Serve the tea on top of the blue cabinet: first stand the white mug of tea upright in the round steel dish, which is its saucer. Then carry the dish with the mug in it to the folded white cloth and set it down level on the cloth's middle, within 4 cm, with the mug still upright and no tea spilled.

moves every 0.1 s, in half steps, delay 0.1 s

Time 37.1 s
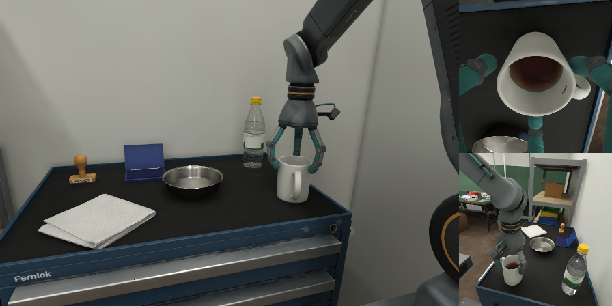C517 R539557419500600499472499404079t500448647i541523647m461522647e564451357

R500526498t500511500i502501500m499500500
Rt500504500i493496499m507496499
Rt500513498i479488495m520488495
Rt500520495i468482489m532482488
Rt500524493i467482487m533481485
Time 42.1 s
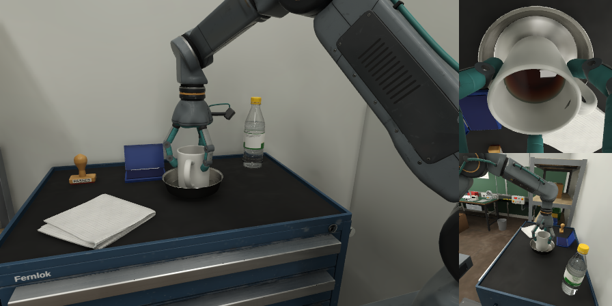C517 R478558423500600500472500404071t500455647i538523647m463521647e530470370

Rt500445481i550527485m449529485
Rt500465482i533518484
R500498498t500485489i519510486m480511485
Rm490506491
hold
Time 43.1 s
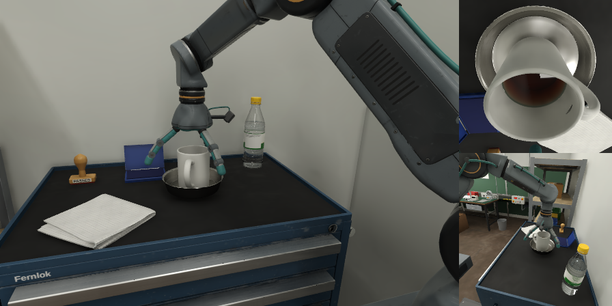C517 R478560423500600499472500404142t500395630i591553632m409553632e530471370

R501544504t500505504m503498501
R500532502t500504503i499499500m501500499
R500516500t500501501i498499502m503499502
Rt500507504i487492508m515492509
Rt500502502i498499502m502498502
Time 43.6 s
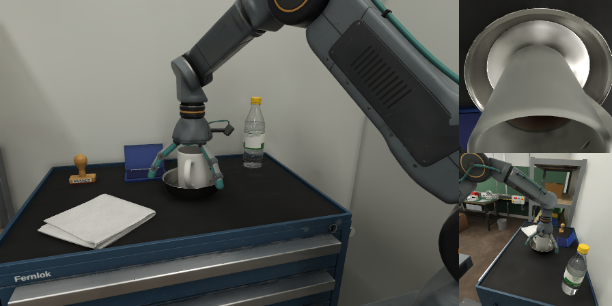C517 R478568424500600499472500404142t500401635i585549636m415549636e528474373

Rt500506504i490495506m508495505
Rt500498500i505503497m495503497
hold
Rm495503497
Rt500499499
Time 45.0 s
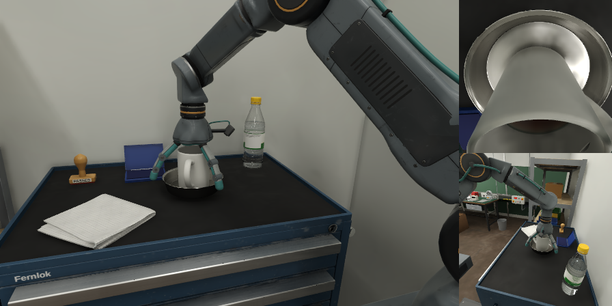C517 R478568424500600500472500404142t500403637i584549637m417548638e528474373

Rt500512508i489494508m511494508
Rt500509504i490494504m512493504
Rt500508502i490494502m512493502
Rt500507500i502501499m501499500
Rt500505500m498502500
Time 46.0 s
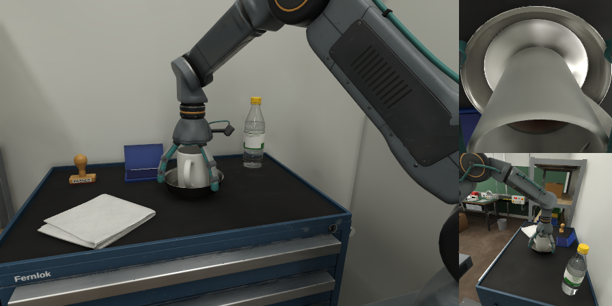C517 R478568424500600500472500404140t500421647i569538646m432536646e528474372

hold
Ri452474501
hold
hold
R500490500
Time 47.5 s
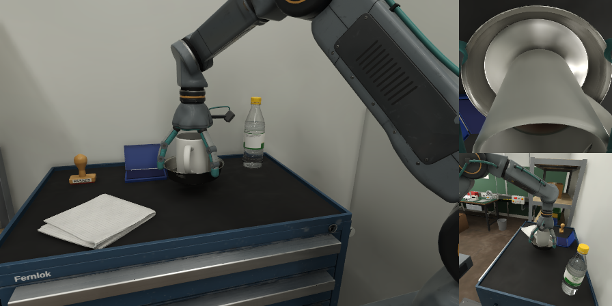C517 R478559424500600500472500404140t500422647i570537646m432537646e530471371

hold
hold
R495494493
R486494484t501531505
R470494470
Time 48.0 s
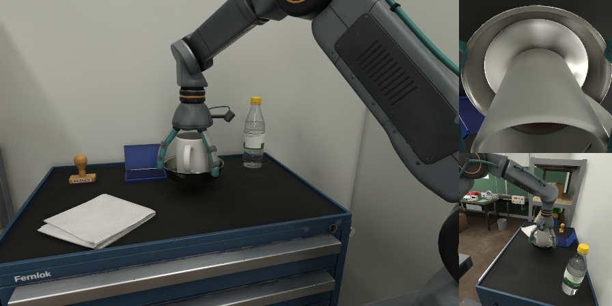C517 R478559424500600500472500404140t500422647i570537646m432537646e530471371

R456494455
R438494440
R424496425
R415496416
R410496411
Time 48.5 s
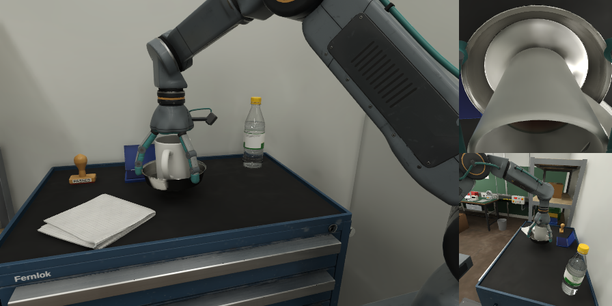C517 R466560413500600500472500404140t500421647i570537646m433537646e525472366

R410494411
R410494411
R414494414
R419494420
R430494430
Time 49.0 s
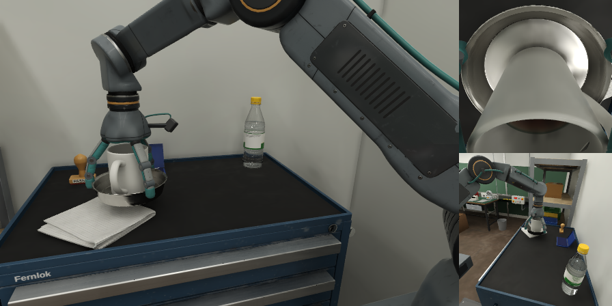C517 R448560396501600500472500404140t500422647i570537646m433537646e514476358

R442494445
R461494461t501531504i453473501m546479501
R474494473t501531504
R488494485t501531504
Rt501531504
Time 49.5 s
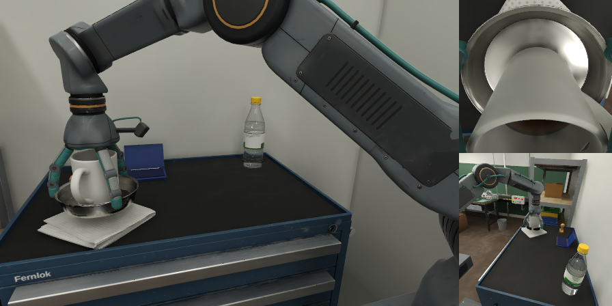C517 R436560384500600500472500404140t500422647i570537646m433537646e507482353

Rt501531504
Rt501531504
Rt501531504
R502492498t502531504
Rt502531504
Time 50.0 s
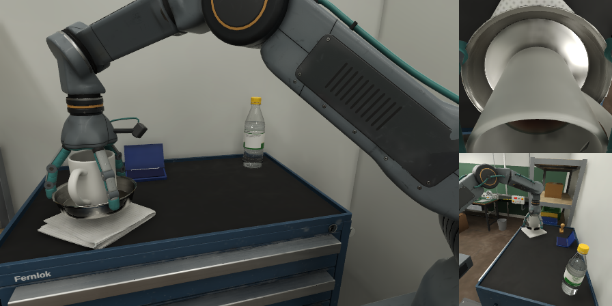C517 R435560384500600500472500404140t500422647i570537646m433537646e506482353

Rt502531504m545479501
R504492498t502531504
Rt502531504
Rt502531504
Rt502531504
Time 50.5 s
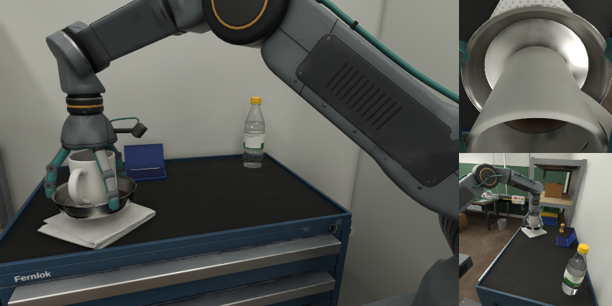C517 R435560383500600500472500404140t500422647i570537646m433537646e506482353

Rt502531504
Rt502531504m544479501
Rt502531504
R502494500t502531504
R502498500t502531504
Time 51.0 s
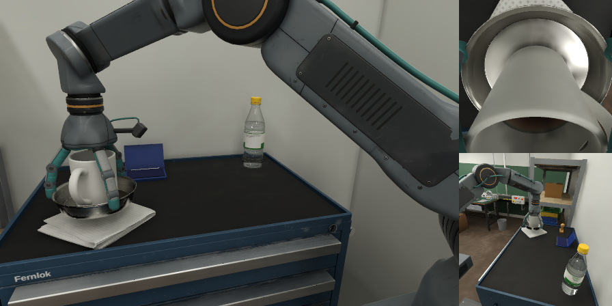C517 R435560383500600500472500404140t500422647i570537646m433537646e506482353

R502502500t502531504
R504504499t502531504
R504506499t502531504
R502504500t502531504
R502504498t502531504m543479501
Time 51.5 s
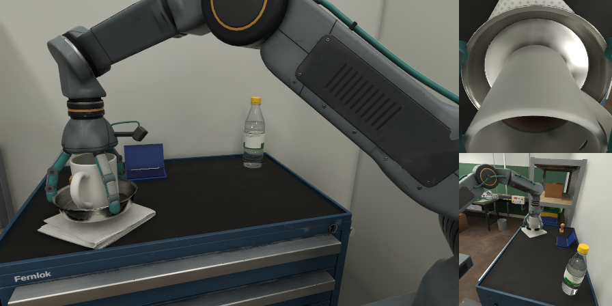C517 R436562384500600500472500404140t500422647i570537646m433537646e506482353

R502504498t502531504
R502504498t502531504
R502506500t502532505m543479502
R502492500t502532505
Rt502532505m542479502
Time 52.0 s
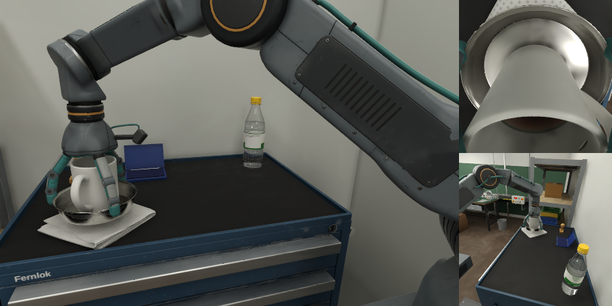C517 R435563383500600500472500404140t500422647i570537646m433537646e506482353

Rt502532505
Rt503532505
Rt503532505
Rt503532504i452474501
R502498500t502528505i456476503m538481503
R502500500t501513503i481489505m517492504
Rt500499500i501500500m500500501
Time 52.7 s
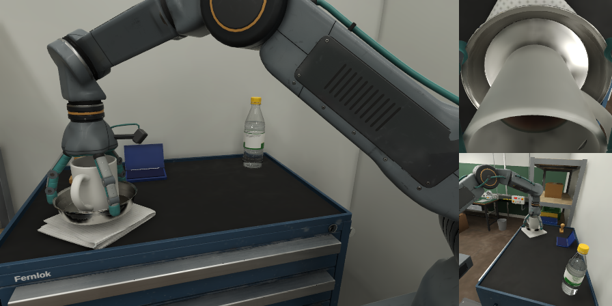C517 R435563383500600500472500404140t500421647i570537646m433537646e506482353

R502500500500500500500t500497500i502501500m498501500
Rt500496499i503502500m497502500
Rt500488494i509506495m489507495
Rt500482489i512509492m485510491
R502490498t500489493i508507494m489507493
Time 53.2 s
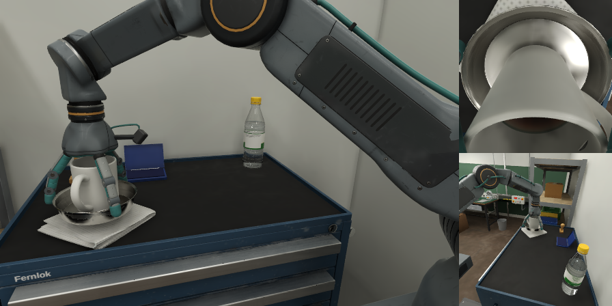C517 R436563384500600500472500404142t500415645i575540644m427540645e506483353

R502478498t500496497i503504497m496504496
R502456500m500501499
R502434500t500501501
R508410497
R513396494t500501500
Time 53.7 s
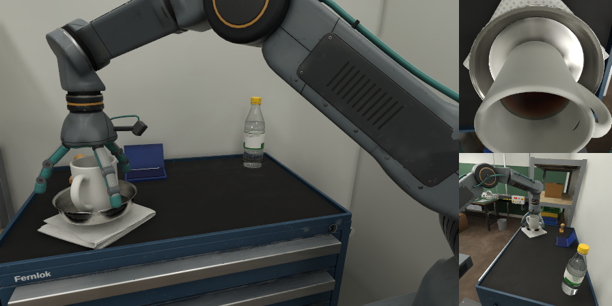C517 R436557384500600500472500404142t500404638i582547639m418547639e507481353

R527392488
R536396483
R542412480
R542430480
R534452485
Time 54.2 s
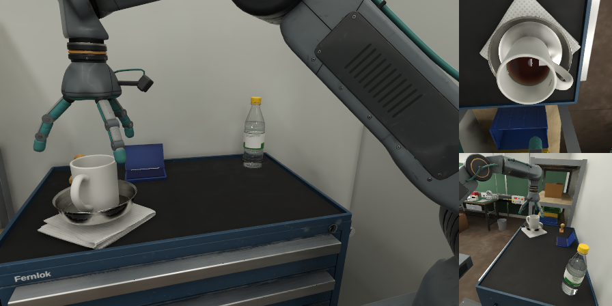C517 R441536381500600500472500404142t500405638i582547639m418548639e513473350

R527468488
R515480494
R508490497
hold
hold
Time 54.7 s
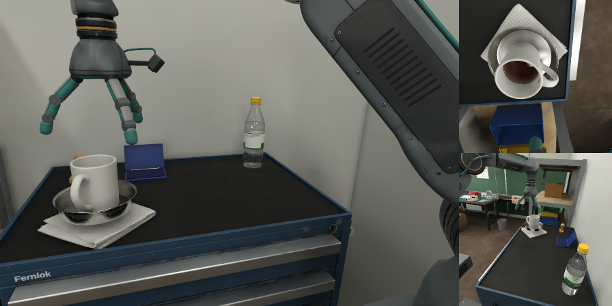C517 R446529379500600500472500404142t500405638i582547639m418548639e518468348

hold
hold
hold
R502500500
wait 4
R500498500
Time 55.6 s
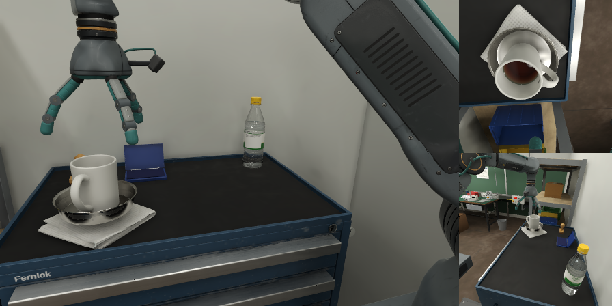C517 R446529379500600500472500404142t500405638i582547639m418548639e518468348

hold
hold
hold
hold
hold
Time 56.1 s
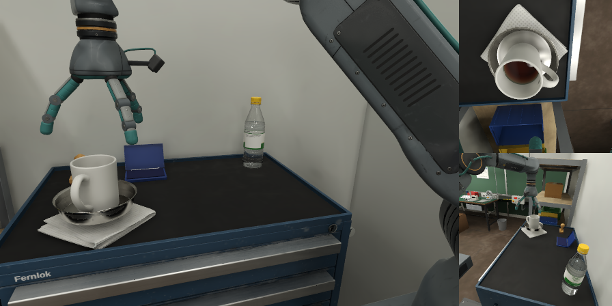C517 R446529379500600500472500404142t500405638i582547639m418548639e518468348

done
